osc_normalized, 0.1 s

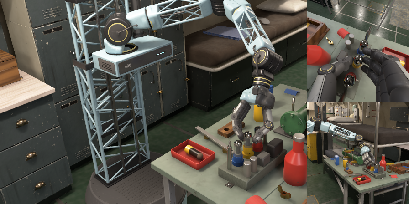R 853 -57 123, 21 -65 -73, -94 -35 4, 26, tips 0 -25 176, 30 21 178, 0 24 179, -30 21 178. Camera 1500 -961 826, -70 55 -45, 65 76 -9

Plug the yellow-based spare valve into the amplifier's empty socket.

[0.000, -0.001, -0.011, 0.000, 0.000, 0.000, 0.86, 0.000, 0.000, 0.000, 0.000, 0.000, 0.000, 0.000, 0.000, 0.000, 0.000, 0.000, 0.000]
